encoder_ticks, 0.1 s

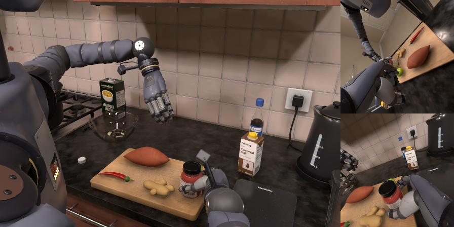R joints 60 36 -85 107 -111 21 -116, 452 86 64, -36 77 -53, 91 42 0, 69, tips 15 5 125, 24 89 126, 6 89 126, -10 40 63, -22 40 58. L joints 93 84 -84 116 120 -73 -99, 434 311 176, 50 -6 -87, 44 88 19, 61, tips 15 -9 124, 21 -84 125, 4 -85 125, -13 -85 121, -28 -87 109. Torso joints 732. Camera 196 -504 541, 28 88 -39, 95 -30 0
2736,2455,1086,3269,780,2282,728,69,15,5,125,24,89,126,6,89,126,-10,40,63,-22,40,58,3102,3007,1098,3364,3418,1222,924,61,15,-9,124,21,-84,125,4,-85,125,-13,-85,121,-28,-87,109,732

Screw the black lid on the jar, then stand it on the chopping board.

2773,2480,1083,3282,847,2287,695,69,15,4,125,24,89,125,7,89,126,-10,40,64,-22,40,58,3102,3007,1098,3364,3418,1222,924,61,15,-9,124,21,-84,125,4,-84,125,-13,-85,121,-28,-87,109,732
